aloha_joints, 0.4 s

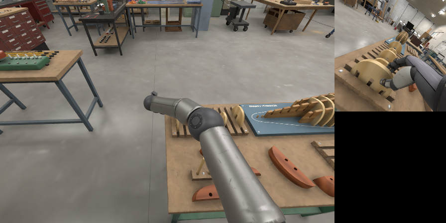R joints 99 -6 42 49 -93 -88 147, 629 -76 108, 30 -18 -94, 1 -98 19, 26, tips 13 20 105, 20 59 105, 5 59 105, -8 34 55. Torso joints 834. Base. Camera 132 -3 648, 69 -2 -72, -3 -100 0
[1.730, -0.110, 0.736, 0.863, -1.620, -1.536, 2.565, 0.32, 0.013, 0.020, 0.105, 0.020, 0.059, 0.105, 0.005, 0.059, 0.105, -0.008, 0.034, 0.055, 0.834, 0.000, 0.000, 0.000]

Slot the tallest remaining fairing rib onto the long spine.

[1.730, -0.109, 0.736, 0.863, -1.620, -1.536, 2.565, 0.12, 0.013, 0.030, 0.105, 0.020, 0.049, 0.105, 0.005, 0.051, 0.105, -0.008, 0.034, 0.055, 0.834, 0.000, 0.000, 0.000]
